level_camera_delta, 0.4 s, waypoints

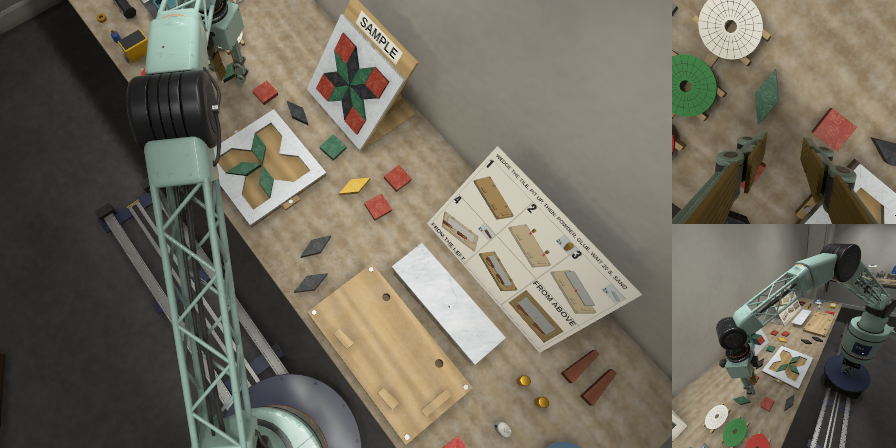R -305 1187 855, 0 100 -2, 93 -1 -36, 50. Base. Camera 1272, -1 94 33, 100 1 0

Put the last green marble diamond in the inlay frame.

R489514568502482501500 B500500500
